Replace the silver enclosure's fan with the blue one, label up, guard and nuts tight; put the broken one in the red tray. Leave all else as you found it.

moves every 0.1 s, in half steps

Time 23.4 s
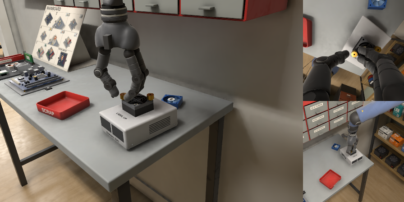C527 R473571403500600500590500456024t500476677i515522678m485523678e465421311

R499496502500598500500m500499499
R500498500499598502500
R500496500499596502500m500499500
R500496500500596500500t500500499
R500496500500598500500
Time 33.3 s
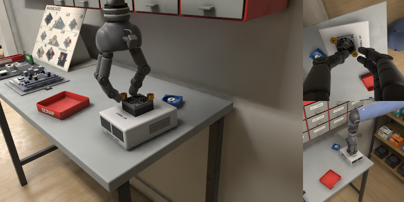C527 R474571403500600500407500464023t500476676i515522678m485522678e477440302

R498496496500596500500
R499498494502598501500
R497498497499598502500
R494498498499596502500e513526497
R496498499500596500500
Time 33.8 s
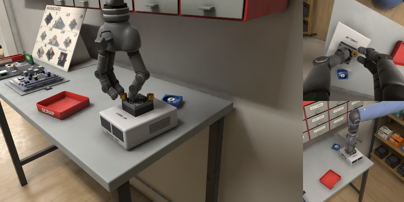C527 R474571402500600500415500552023t500476676i515522678m485522678e481448299

R497498495500596500500
R495496496499596502500
R494498498500596503500
R496498499502596501500e509526495
R496496499500594500500
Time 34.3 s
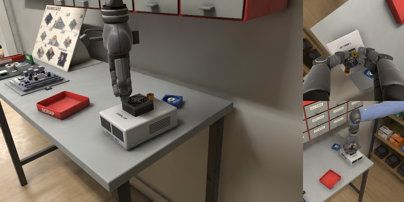C527 R473571402500600500488500599023t500476676i515522678m485522678e483452297

R496496499499586502500e502504501
R494496501500570500500
R496496499500540500500
hold
hold
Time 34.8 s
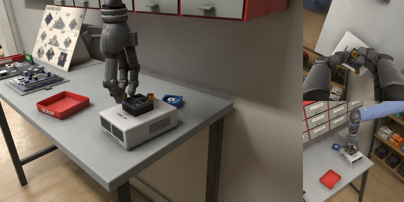C527 R473571402500600500530500595023t500476676i515522678m485522678e483453298

hold
Rt500507501i500495501m500495501
hold
Rt500507500
Rt500505500i500494500m500494500
Rt500503499i500493499m500493499
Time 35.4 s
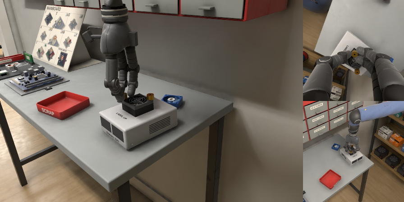C527 R473571402500600500529500596011t500484677i515517679m485517679e483453298

Rt500504499
Rt500506498i500494499m500495499
Rt500507498i500492498m500493499
Rt500508497i500491497
Rt500509496i500490496m500492498
Rt500510496i500490496m500491497
Rt500511495i500490496m500491496
R498498499500496500500t500512495
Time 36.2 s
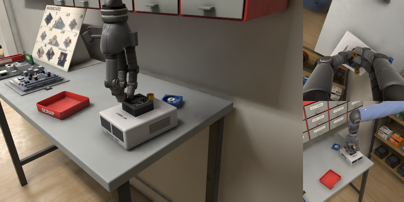C527 R473571402500600500529500596005t500485677i515512679m485512679e483453298

R498498499500470500500
R498496499501442498500
R498496499500420497500e489474507
R498496499500408497500
R500496500498404499500
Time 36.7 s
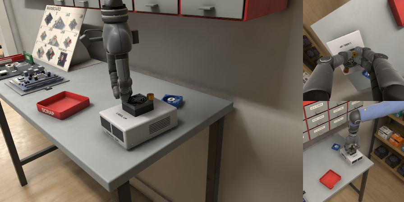C527 R473571402500600500465500594004t500485677i515512679m485512679e481448299

R500496500500404500500t500501500i500498499m500498499
R500496500501404498500i500496498
R500496500501402498500t500503499i500495497
R499498502500402497500t500505498i500492497m500498499
R499498502500404497500t500506497i500491496e494488511
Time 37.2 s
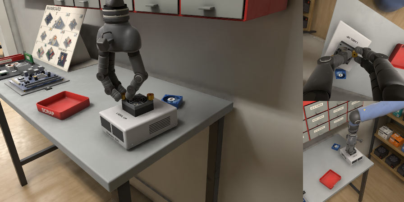C527 R474571402500600500404500530006t500484677i515512678m485512679e478442301

R497496500500404500500t500507496i500490496
R497496500500404500500
R497496500501404498500
R496496502501402498500
R496496502500402497500
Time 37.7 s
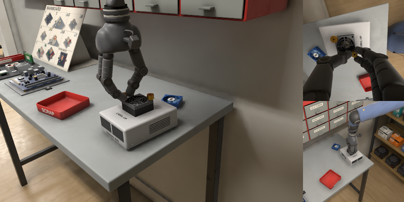C527 R474571403500600500418500443005t500484676i515511678m485512679e475436303

R496496502500404497500e491484514
R496496502501404498500
R496496499501404498500
R496496499501404498500
R494496501501402498500t500503500i500499500
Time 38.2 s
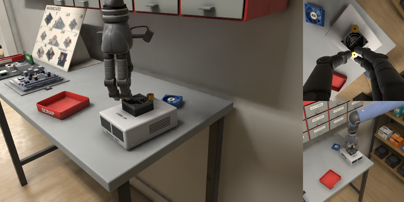C527 R473571403500600500495500400005t500484676i515511678m485512679e471429307

R496496499501402498500t500505501i500498500
R496496499500404497500t500506501i500497500
R494496498498404499500t500507500i500495500
R495498496500404500500t500508498i500493499m500498499
R497500497501404498500t500508496i500491497
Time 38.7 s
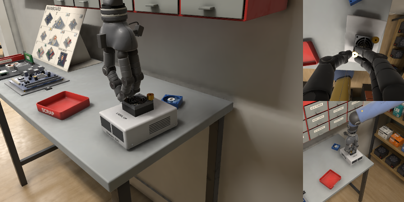C527 R473571403500600500576500434005t500485679i515513680m485513679e465422311

R497500495501404498500
R498498496500404500500
R498498496500410500500e498498506
R498498496501420498500t500501498i500499498
R500498497501448498500t500501497m500498499
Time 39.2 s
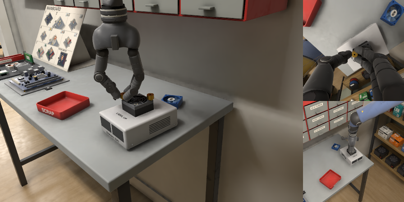C527 R473571402500600501600500510006t500484677i515512679m485513678e461417313

R498498499498480499500
Rt500505496i500497498
R497496500500500500500t500507497i500495498
Rt500508498i500494498
Rt500503500i500498500
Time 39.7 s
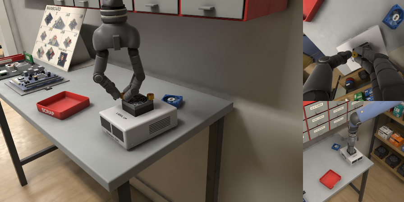C527 R473571402500600500599500514006t500484676i515512678m485513678e460416314

Rt500499500i500501500m500501500
Rt500497500i500502500m500502500
R498496499t500496500i500503500m500503500
R498494499500522500500t500496500i500505500m500504500
R497494500500552500500t500495500i500508500m500508500e520524488
R496496502500576500500t500497500
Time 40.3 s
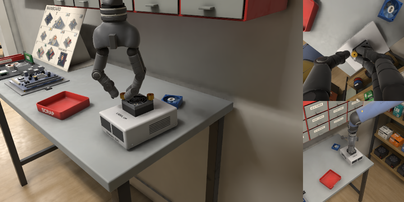C527 R473571403500600500599500488018t500478676i515519678m485519678e462418313

R497498500500590500500
R499496502500596500500m500502500
R499496502500598503500
R498498499500598503500
R498498499500598500500
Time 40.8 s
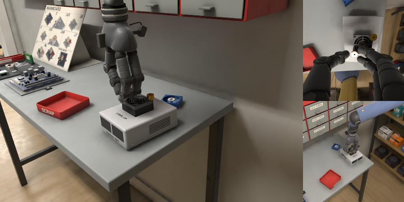C527 R473571403499600500552501414022t500477677i515522678m485522678e468425308

R500496500500598500500
R500496500500596500500
R501498498499596502500
R500496500499598502500
R500496497499598502500e522534489
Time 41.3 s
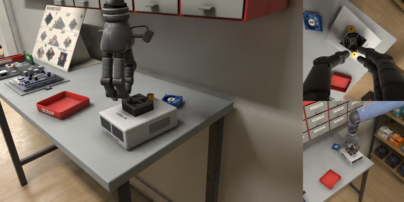C527 R474571403500600500463500407022t500477677i515522678m485522678e472432305

R498496499500598500500
R500498497500598500500
R500498497500598500500
R498498496499598502500
R497498497499598502500
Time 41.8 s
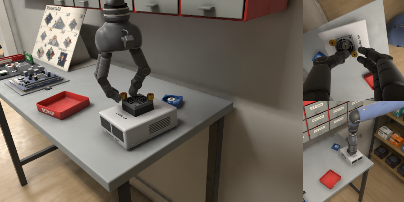C527 R474571403500600500404500473022t500477677i515522678m485522678e476438302

R497498497500596500500e516532493
R497498497500596500500
R498496496500598500500
R497496497500598500500
R495498496500598503500
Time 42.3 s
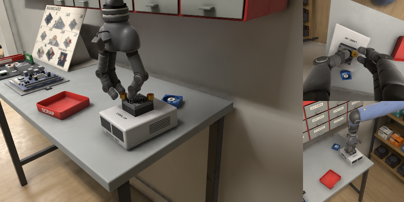C527 R474571402500600500420500560022t500477677i515522678m485522678e479444300

R495498496500598503500
R495498496500598500500e512528495
R494498498500596500500
R496498499499594502500
R496496499499590502500
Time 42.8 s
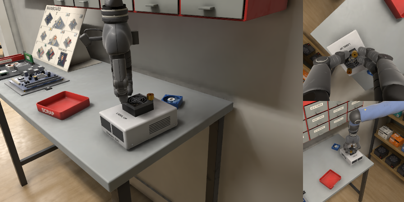C527 R473571402500600500498500600022t500477677i515522678m485522678e482450298

R496496499500582500500
R496496499502564501500
R497496500502534501500
R497496500500510500500
hold
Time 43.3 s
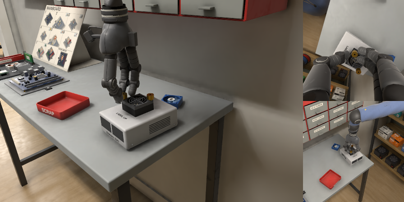C527 R473571402500600500536500593022t500477677i515522678m485522678e482451298

hold
Rt500505500i500495500m500495500
hold
Rt500505500i500495500m500495500
Rt500505500i500494500m500495500
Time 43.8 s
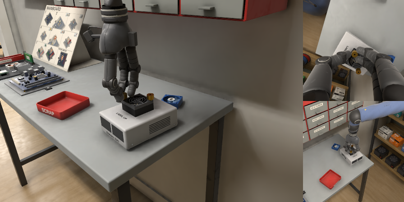C527 R473571402500600500535500594013t500482676i515517678m485517678e482451298

Rt500505500i500495500m500495500
Rt500501500i500494500m500495500
R498498499t500499500i500499500m500494500
Ri500500499m500494499
Rm500493499
Rt500504499i500496499m500498499
Rt500506498i500494499m500498499
Rm500498498
